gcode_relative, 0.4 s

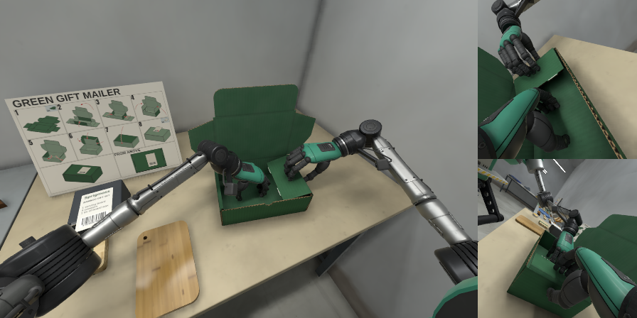R 456 -260 81, 1 41 -91, 4 91 41, 38, tips 15 20 124, 21 73 125, 4 73 125, -12 74 122, -28 75 109. L 462 -120 17, 2 0 -100, -12 99 0, 57, tips 14 -11 124, 20 -82 126, 5 -84 126, -12 -83 121, -28 -85 109. Base. Head -10 38. Camera 114 -14 504, 72 -14 -68, -17 -98 1

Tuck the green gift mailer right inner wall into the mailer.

T1 G91 G1 X-4.4 Y0.2 Z-33.7 A-11.7 B10.5 C1.1 S37.5
T2 G91 G1 X0.0 Y0.0 Z0.0 A0.0 B0.0 C0.0 S58.8
T2 M100 (thumb) 1.0 -0.4 -0.4
T2 M100 (index) 1.3 -1.8 -1.2
T2 M100 (middle) -1.4 2.5 -1.1
